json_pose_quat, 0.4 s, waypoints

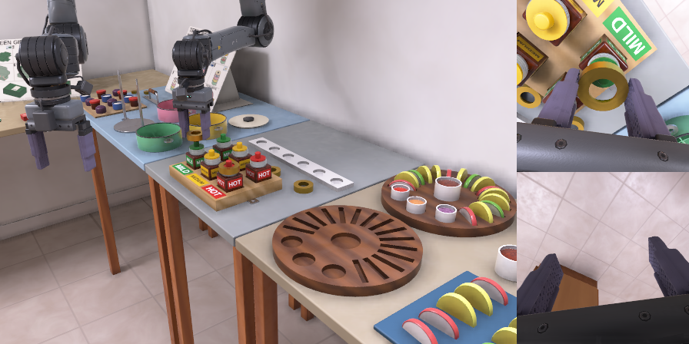R 546 -275 195, 5 0 -100, 50 87 2, 94. L 276 31 123, 0 0 -100, -60 -80 0, 50. Base. Camera 1512 -165 573, -87 26 -42, 30 95 -3
{"right": {"position": [0.546, -0.275, 0.195], "rotation": [0.025, 0.257, 0.966, 0.006], "gripper": 0.094}, "left": {"position": [0.276, 0.031, 0.123], "rotation": [0.000, -0.948, 0.318, 0.002], "gripper": 0.050}, "base": [0.000, 0.000, 0.000]}

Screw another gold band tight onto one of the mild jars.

{"left": {"position": [0.275, 0.030, 0.097], "gripper": 0.040}}
